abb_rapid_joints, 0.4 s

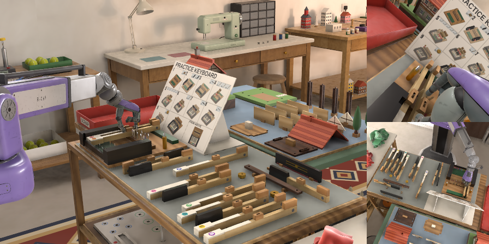R joints -45 82 159 -28 -54 50, 609 476 73, 1 1 -100, 99 11 1, 20, tips 15 20 122, 15 75 123, 6 35 83, -8 31 75, -18 31 65. Torso joints 687. Base. Camera -21 -1326 714, 41 86 -31, 90 -44 -4
MoveAbsJ [-44.9,81.6,158.7,-27.8,-53.8,49.9], vmax, fine, tool0;
g_MoveTo 19.7;
Set_thumb [15.2,20.2,121.8];
Set_index [15.1,74.9,123.2];
Set_middle [6.2,34.9,83.2];
Set_ring [-8.3,30.7,75.2];
Set_little [-17.6,30.8,65.4];
Set_torso [686.9];
Set_base [0.0,0.0,0.0];

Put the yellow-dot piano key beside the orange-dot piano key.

MoveAbsJ [-42.5,84.1,133.8,-25.8,-54.9,45.9], vmax, fine, tool0;
g_MoveTo 19.3;
Set_thumb [15.0,20.9,121.8];
Set_index [15.1,73.9,123.2];
Set_middle [6.0,36.4,86.9];
Set_ring [-8.3,31.8,78.1];
Set_little [-17.7,32.9,70.4];
Set_base [-0.2,0.2,0.0];
